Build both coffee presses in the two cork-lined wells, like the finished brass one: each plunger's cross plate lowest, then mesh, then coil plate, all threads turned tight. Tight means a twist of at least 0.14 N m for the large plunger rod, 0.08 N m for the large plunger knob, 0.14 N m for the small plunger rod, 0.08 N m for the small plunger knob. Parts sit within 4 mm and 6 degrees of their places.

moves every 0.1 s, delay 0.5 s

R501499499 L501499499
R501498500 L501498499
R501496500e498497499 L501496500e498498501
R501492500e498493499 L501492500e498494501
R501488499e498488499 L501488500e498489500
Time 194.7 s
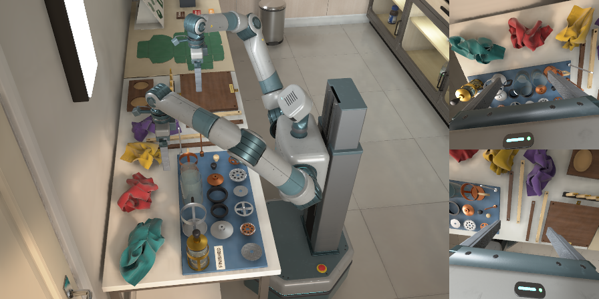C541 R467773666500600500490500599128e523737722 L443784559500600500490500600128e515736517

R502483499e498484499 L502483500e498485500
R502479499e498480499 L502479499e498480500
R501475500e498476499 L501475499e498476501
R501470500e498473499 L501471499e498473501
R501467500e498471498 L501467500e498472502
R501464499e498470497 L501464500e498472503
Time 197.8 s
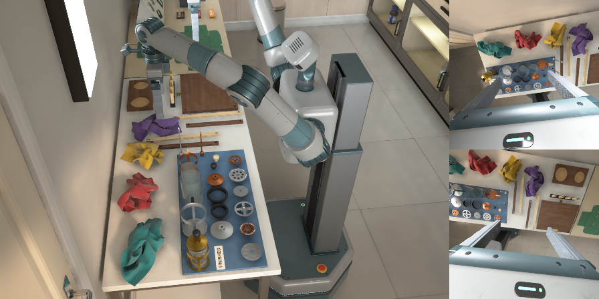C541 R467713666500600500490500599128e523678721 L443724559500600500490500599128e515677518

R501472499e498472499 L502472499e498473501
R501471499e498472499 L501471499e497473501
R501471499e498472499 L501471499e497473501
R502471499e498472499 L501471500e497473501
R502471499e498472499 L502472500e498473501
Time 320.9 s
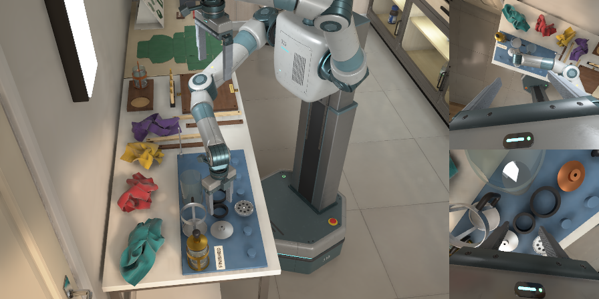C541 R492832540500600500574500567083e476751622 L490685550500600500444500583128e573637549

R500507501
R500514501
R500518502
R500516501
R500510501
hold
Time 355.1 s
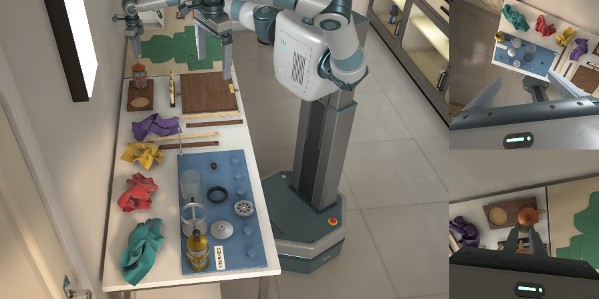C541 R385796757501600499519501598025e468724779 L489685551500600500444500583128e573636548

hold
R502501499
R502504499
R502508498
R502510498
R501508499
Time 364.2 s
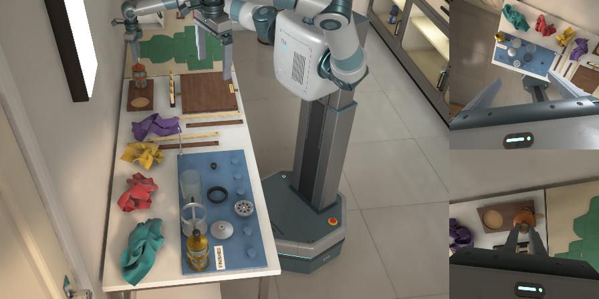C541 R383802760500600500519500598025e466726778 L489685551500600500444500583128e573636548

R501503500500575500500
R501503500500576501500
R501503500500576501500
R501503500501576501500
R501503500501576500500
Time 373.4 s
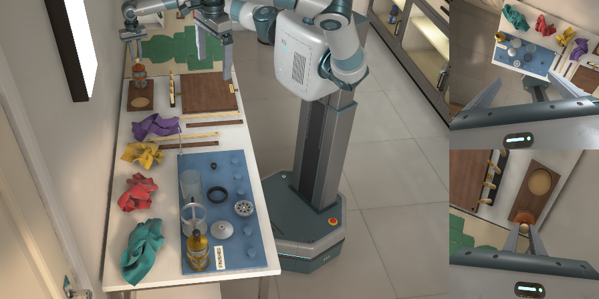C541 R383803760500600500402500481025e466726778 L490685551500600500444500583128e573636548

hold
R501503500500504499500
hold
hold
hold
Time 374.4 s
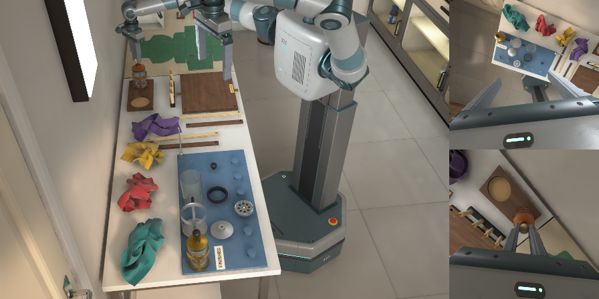C541 R383803760500600500429500570025e466726777 L489685551500600500444500583128e573636548

R502497499500429500500
R501498500500426500500
R501499500500425500500
R501499500500425500500
R502499500500425500500
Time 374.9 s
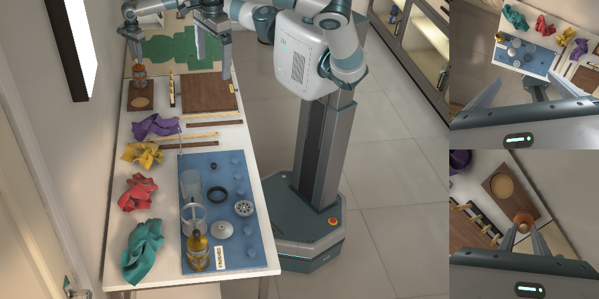C541 R383803760500600500418500557037e466726778 L489685551500600500444500583128e573636548

R502498499500425500500
R501498499500425500500
R501498500500425500500e497498499
R501499500500425500500
R501498500499425500500
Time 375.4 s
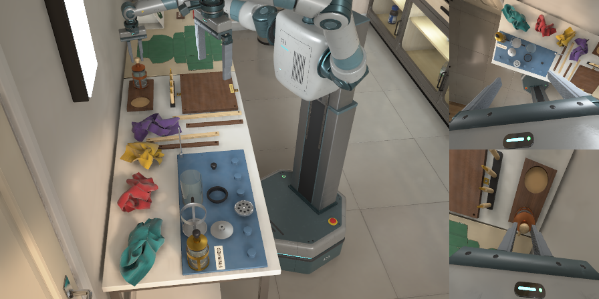C541 R383803760501600500407501462037e466726777 L489685551500600500444500583128e573636548

R502498500499425500500
R502498500499425500500
R502499500500425500500
R501499499500425500500
R501499499500425500500
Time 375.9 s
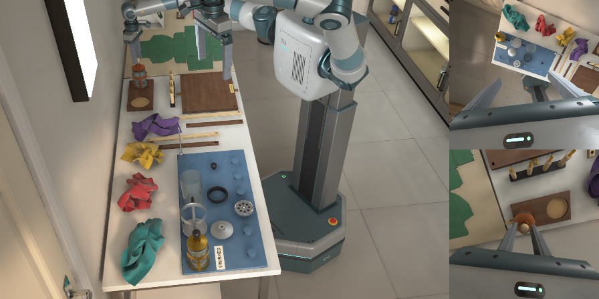C541 R383803760500600501494501400037e466726778 L489685551500600500444500583128e573636548

R501499499500425500500
R501498500500425500500
R502498500500425500500
R502498500500425500500
R502499500500425500500
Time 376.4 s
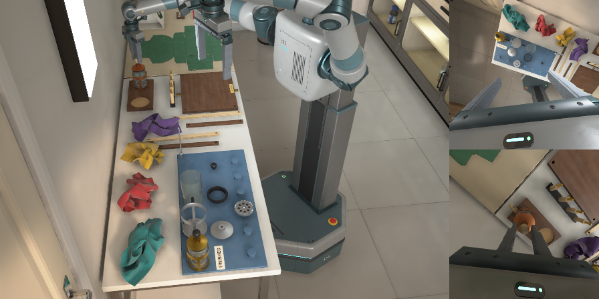C541 R383803760500600500576500435037e466726778 L489685551500600500444500583128e573636548

R502499500500425500500e496498498
R501498500500425500500
R501498500500428500500
R501498500500447500500
hold
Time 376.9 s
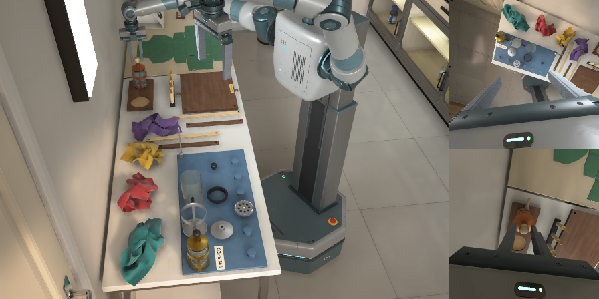C541 R383803760500600500592500540037e466726778 L489685551500600500444500583128e573636548

R502499499500488500500
R502499499500496500463
hold
hold
R501498500
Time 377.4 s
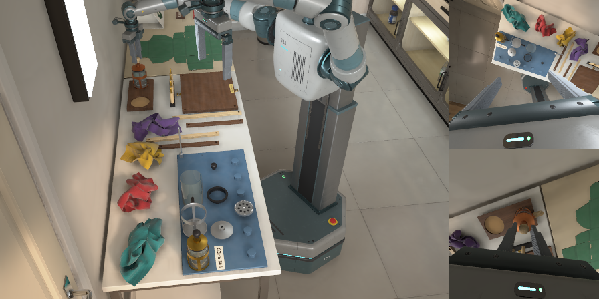C541 R383803760500600500524500597037e466726778 L489685551500600500444500583128e573636548

hold
R501500500
R501502500500504500500
R502503500500523500500
R502503500500545500500
R501503500500563500500
R501503500500571500500
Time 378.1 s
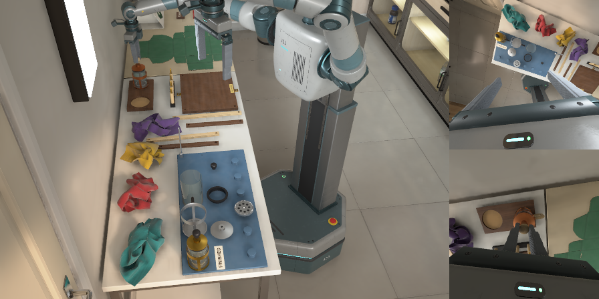C541 R383803760500600500518500598025e466726778 L489685551500600500444500583128e573636548

R501503500500575500500
R501503500500576500500
R502503500500576500500
R502503500500576500500
R502503500500575500500
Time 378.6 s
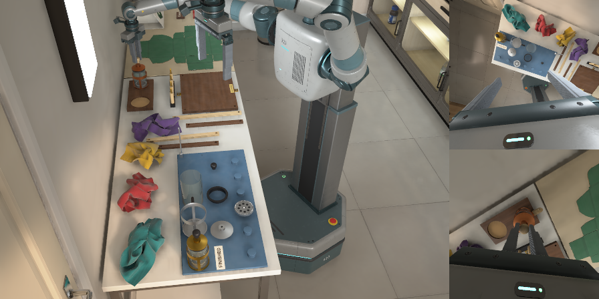C541 R383803760500600500559500580025e466726778 L490685551500600500444500583128e573636548

R501503500500576500500
R501503500500576500500e498499499
R502503500501576500500
R502503500501576500500
R502503500501576500500
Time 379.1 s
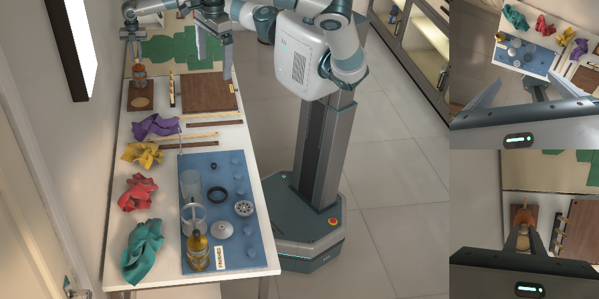C541 R383803760500600500598500482025e466726778 L490685551500600500444500583128e573636548

R502503500500576500500
R502503500500575500500
R502503500500575500500
R502503500500576500500
R502503500500576499500
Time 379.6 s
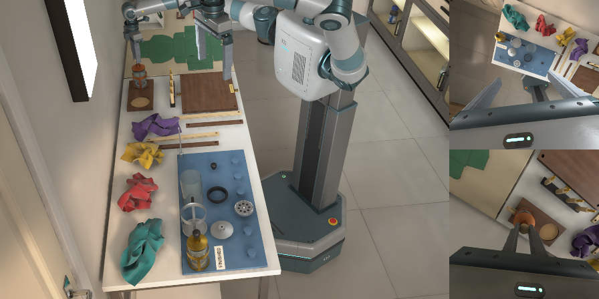C541 R383803760500600500545500411025e466726778 L490685551500600500444500583128e573636548

R502503500500576499500
R502503500500576499500
R502503500500576500500e496499498
R502503500500576500500
R502503500500576500500
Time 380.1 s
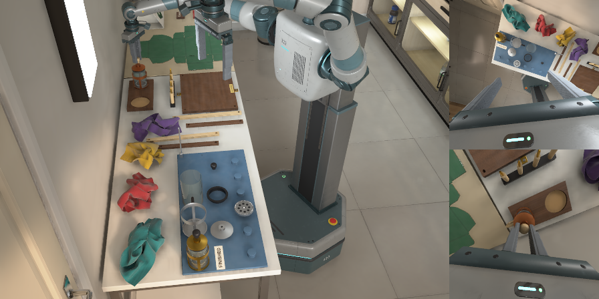C541 R383803760500600500447500415025e466726778 L489685551500600500444500583128e573636549

R502503500500576499500
R501503500500572499500
R501503500500553499500
hold
R502503500500513500500
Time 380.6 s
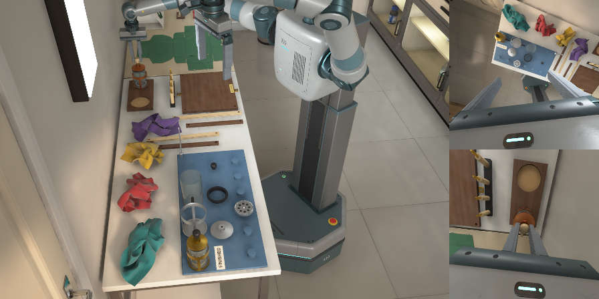C541 R383803760500600500401500511025e466726778 L490685551500600500444500583128e573636548

hold
hold
hold
hold
R502501500500500500512
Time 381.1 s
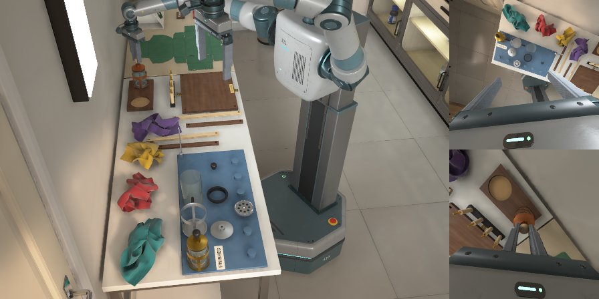C541 R383803760500600500428500570025e466726777 L490685551500600500444500583128e573636548

R502498500500496500500
R501498500500477500500
R501495499500455500500
R502495499500438500500
R502496499500429500500
R502497499500427500500
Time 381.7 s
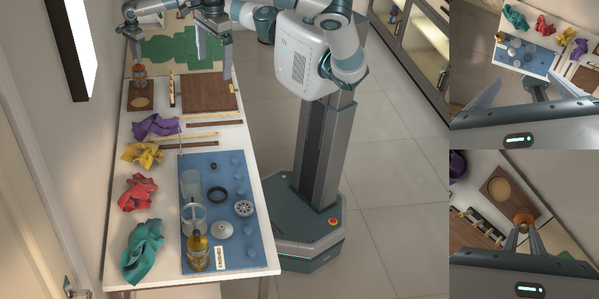C541 R383803760500600500429500571037e466726778 L489685551500600500444500583128e573636548

R501498500500425500500
R501497500500425500500
R501497500500425500500
R502497500500425500500e497498499
R502497499500425500500
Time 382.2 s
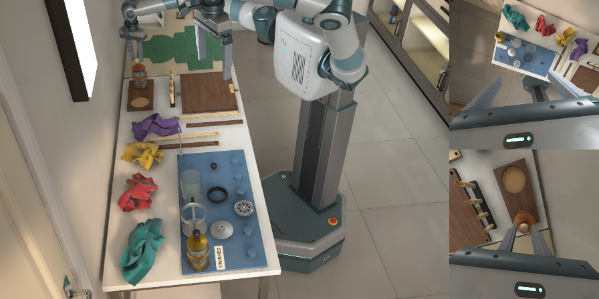C541 R383802760500600500401500513037e466726778 L489685551500600500444500583128e573636548

R501497499500425501500
R501497500500425500500
R501497500500425500500
R502498500500425500500
R502497499500425500500
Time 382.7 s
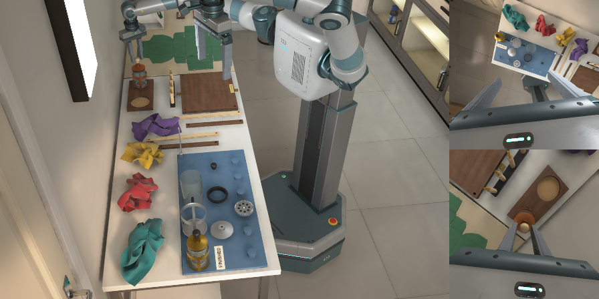C541 R383802760501600500430501429037e466726778 L489685551500600500444500583128e573636548

R502497500500425500500
R501497500500426500500
R501497500500426500500
R501498500500425500500
R502498500500425500500
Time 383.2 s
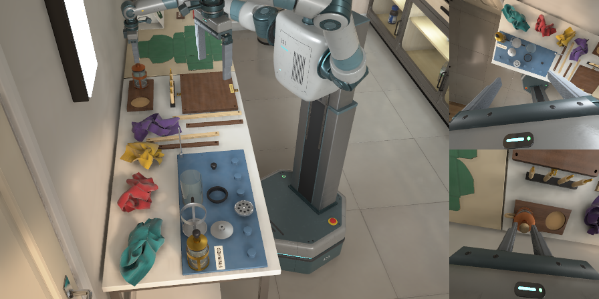C541 R383802760500600500534500406037e466726778 L489685551500600500444500583128e573636548

R502497500500425500500
R502497500500425500500e496498498
R501497500500425500500
R501497500500425500500
R501497499500425500500
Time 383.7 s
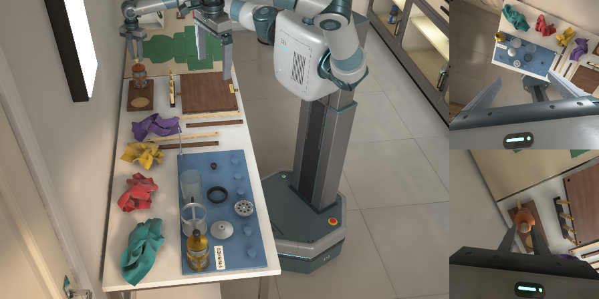C541 R383801760500600500598500479037e467726778 L489685551500600500444500583128e573636548

R502497499500429500500
R502498499500448500500
R502498500500470500500
hold
R501498500500496500463
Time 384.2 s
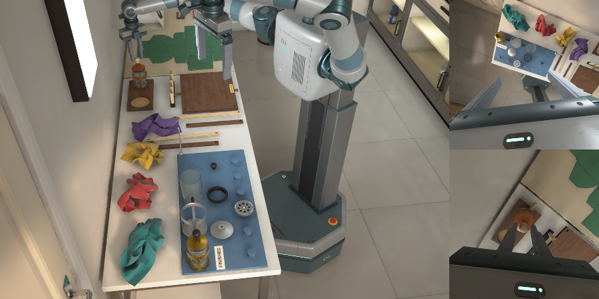C541 R383801760500600500576500565037e467725778 L489685551500600500444500583128e573636548

hold
hold
hold
hold
R502501499
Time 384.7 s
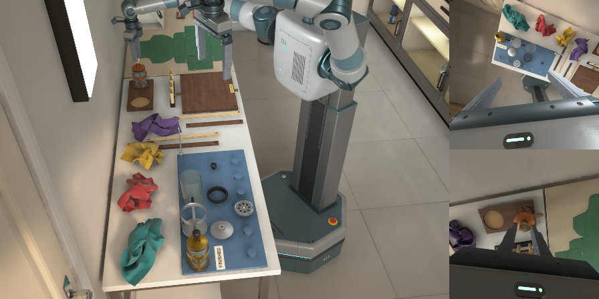C541 R383800760500600499520501598037e467725778 L489685551500600500444500583128e573636548

R502503499500504500500
R502503500500522500500
R501504500500543500500
R501504500500560500500
R501505500500568500500
R502505500500571500500
R502505500500572500500
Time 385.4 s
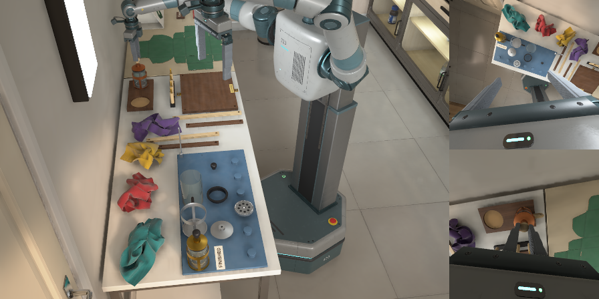C541 R383800760500600500521500598024e467725778 L490685551500600500444500583128e573636548

R502506500500572500500
R502506500500572500500
R502506500500572500500e498499498 Le497502500
R502507500500573500500
R502507500500573500500
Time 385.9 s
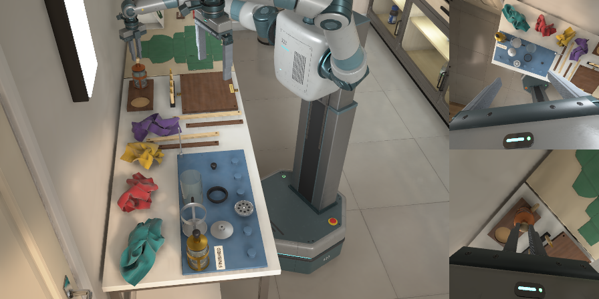C541 R383800760499600500585501553024e467726778 L490685551500600500444500583128e573636548

R502507500500573500500
R502508501500572499500
R502508501500572499500
R502509500500572499500
R503509500500572500500
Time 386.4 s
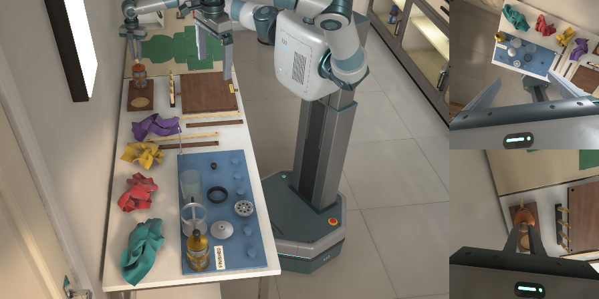C541 R383800759499600500591501459024e466725778 L490685551500600500444500583128e573636548

R503509500500572500500
R503510500500572500500
R503510500500573499500
R503510500500571499500
R503511500500562499500
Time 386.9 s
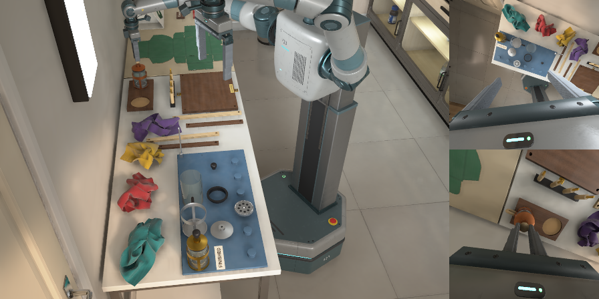C541 R383800760500600500517500402024e466726778 L490685551500600500444500583128e573636548

R503511500500551499500
R503511500500543499500e496500498
R502512500500539499500
R502512500500538499500
R502512501500538499500
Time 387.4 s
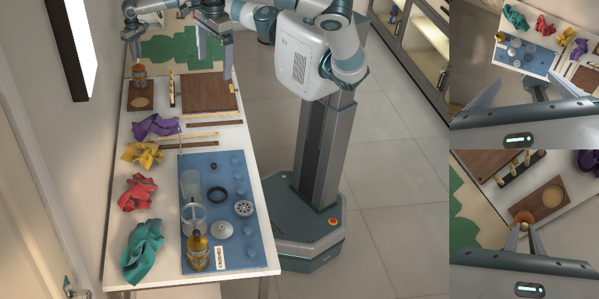C541 R383800760499600500435500424024e466726778 L490685551500600500444500583128e573636548

R502512501500538499500
R502513501500536499500
R502513501500526499500
R502513501500516499500
hold
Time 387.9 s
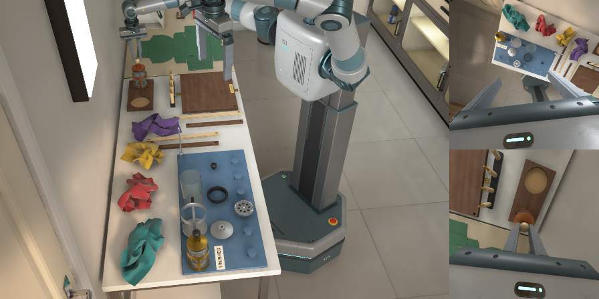C541 R383801759499600500403499475024e466725778 L490685551500600500444500583128e572636548

hold
hold
hold
R502506501
R502500501
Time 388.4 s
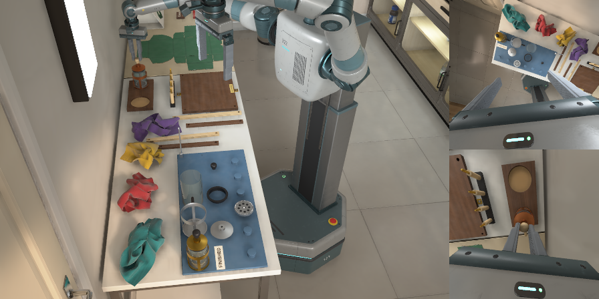C541 R383801759499600500401499517024e466726778 L490685550500600500444500583128e572636548

R502499501
R502499501500500499514
R503499501
hold
hold
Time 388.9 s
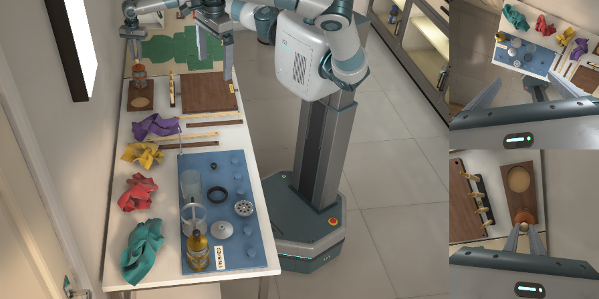C541 R383801759499600500402499519024e466726778 L490685551500600500444500583128e572637548

R502496500
R501487500
R502477497500499500540
R507469485500493500540
R513467470500486500540
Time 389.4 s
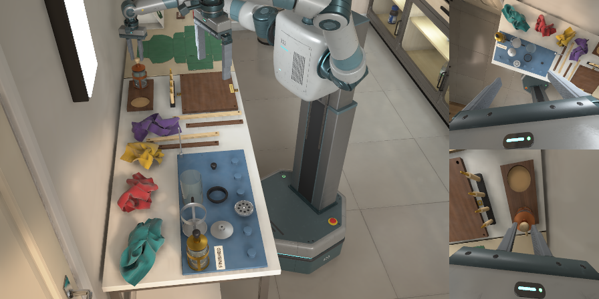C541 R383801760500600500402501519038e467725778 L489685551500600500444500583128e573636548

R520471452500477500532
R524478440500472500500
R527486433500468500500
R528491430500467500500
R528495429500466500500
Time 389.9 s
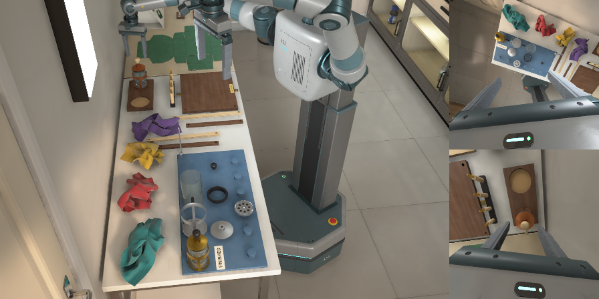C541 R384794758500600500401501515091e467724778 L489685551500600500444500583128e573636548

R529497429500466499500e484501484
R529498429500466499500e481502480
R529499428499465499500e479501477
R529501429499466499500
R528501428499466500500
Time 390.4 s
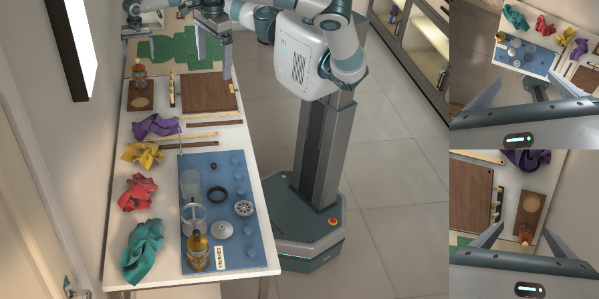C541 R393787734500600501403500476110e467723778 L489685551500600500444500583128e573636548

R529502429499466500500
R529502429500466500500
R529502429500466499500
R529502429500466499500e472505455
R528502429499466500500e473505452
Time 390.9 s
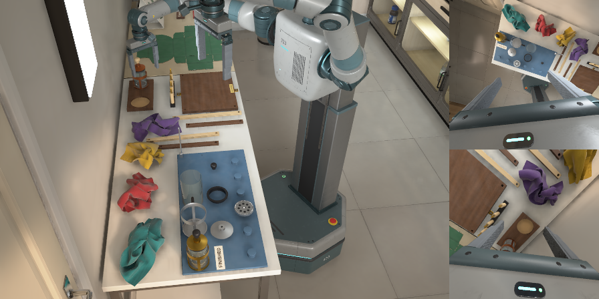C541 R405787703500600501427500431110e459724769 L489685551500600500444500583128e573636548

R528501429499466500500e474505449
R528501429499466500500e475506445
R529501429500466500500e476505441
R529502429500466500500e478503438
R529502429500466500500e481505437
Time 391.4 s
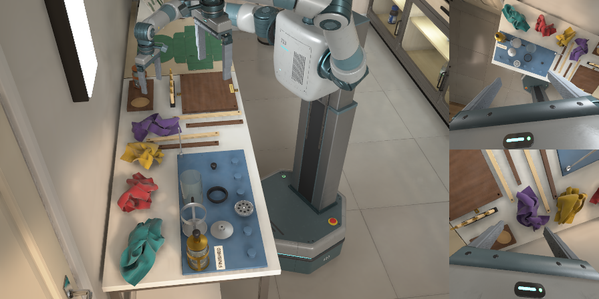C541 R415789678500600501462501408110e450727757 L489685551500600500444500583128e573636548

R528502429499466500500e484506434
R528501429499466500500e487505432
R529502429499466500500e490503431
R529501429500466500500e494504429
R529502429500466500500e497503428 Le496502500
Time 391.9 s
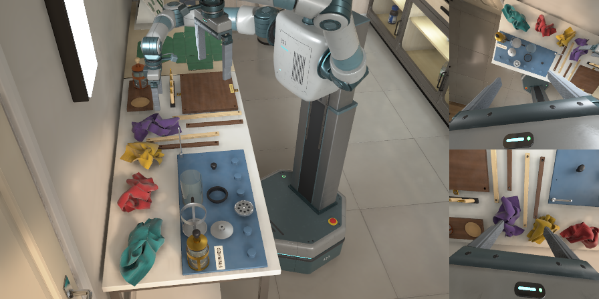C541 R425790650500600501508501400110e440728736 L489685551500600500444500583128e573636548

R529501429500466500500
R528503429499466500500
R528501429499466500500
R528502430499466500500
R528503430499467500500
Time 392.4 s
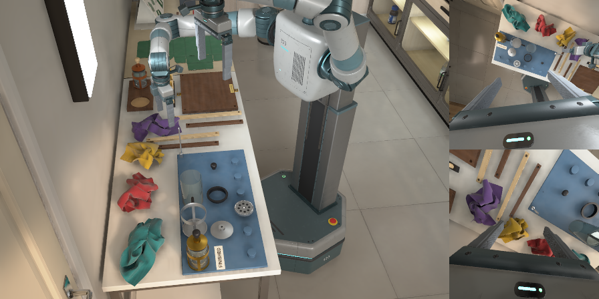C541 R436791622500600501552501415110e435729709 L489685551500600500444500583128e573636549

R528504430499467501500
R528504430499466501500
R528505430499466501500
R528507432499467500500
R525509439499470500500
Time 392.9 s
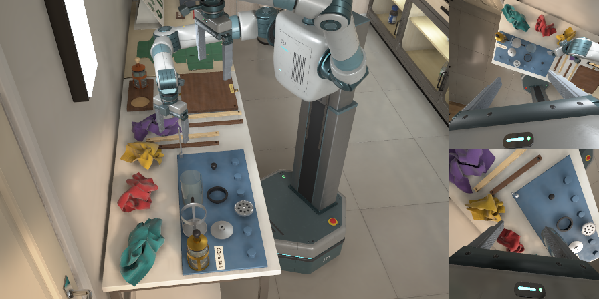C541 R447792594500600501585500448110e437730681 L489685551500600500444500583128e573636549

R521510448499475500500
R515511463499482500500
R510510476499488501500
R505507488
R503504495499497501500
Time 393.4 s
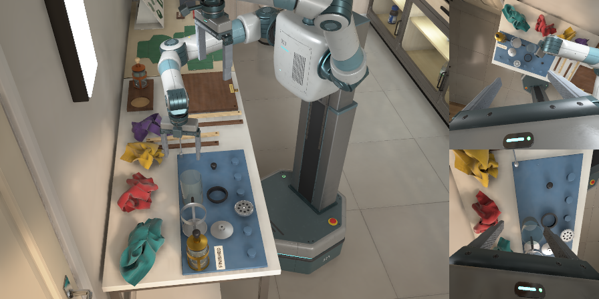C541 R458795564500600501600500495110e449730648 L490685550500600500444500583128e573636549

hold
hold
hold
hold
hold
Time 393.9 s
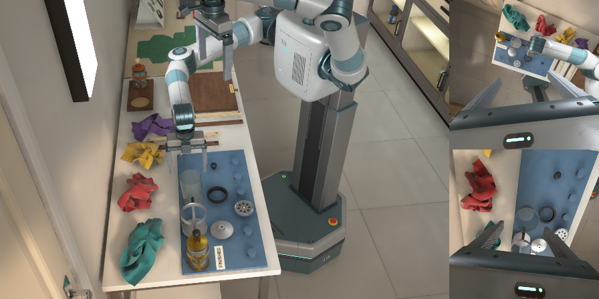C541 R462799553499600500599500513110e456731638 L490685550500600500444500583128e573636549

hold
R500499502
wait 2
R500499502 B502504500
B507514500
B514529501
B520542502
B524549502
R503500496 B524550502
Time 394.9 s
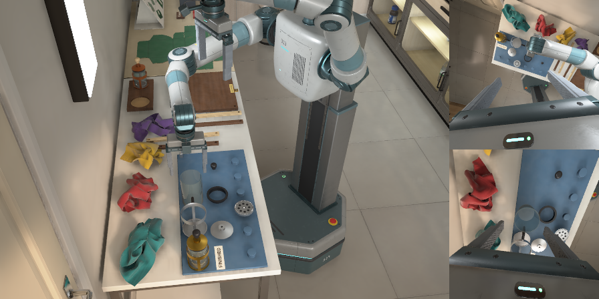C541 R462799553499600500599501513110e456731638 L490685550500600500444500583128e573636548

B521543502
B515531501
B508514501
hold
hold
